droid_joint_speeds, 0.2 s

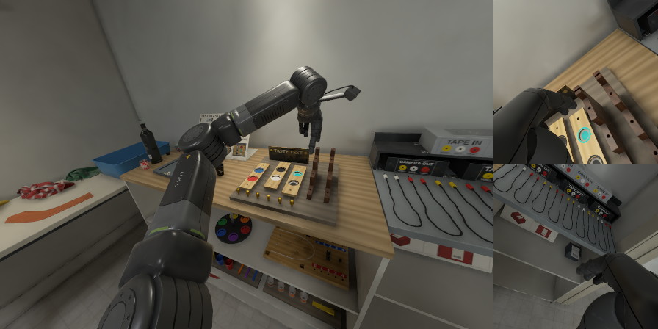R joints 138 78 -88 120 98 -84 31, 403 -303 233, 8 3 -100, 96 26 9, 96, tips 15 -12 123, 21 106 124, 4 106 125, -13 107 122, -28 104 102. L joints 129 56 -98 79 75 -88 50, 581 420 221, 0 0 -100, -86 -50 0, 96, tips 15 12 123, 24 -105 124, 6 -106 125, -9 -40 69, -22 -39 63. Torso joints 207. Base. Head 57 23. Camera 110 78 443, 44 78 -45, 83 -54 -11

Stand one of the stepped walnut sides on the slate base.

[0.00, 0.00, 0.00, 0.00, 0.00, 0.00, 0.00, 0.00, 0.000, 0.000, 0.000, 0.000, 0.000, 0.000, 0.000, 0.000, 0.000, 0.000, 0.000, 0.000, 0.000, 0.000, 0.000, -0.05, -0.02, -0.02, 0.08, -0.19, -0.01, 0.52, 0.03, 0.000, -0.033, 0.004, 0.004, 0.051, 0.006, 0.000, 0.035, 0.000, -0.001, -0.005, -0.014, 0.002, -0.004, -0.007, 0.000, 0.000, 0.000, 0.00, 0.00, 0.00]
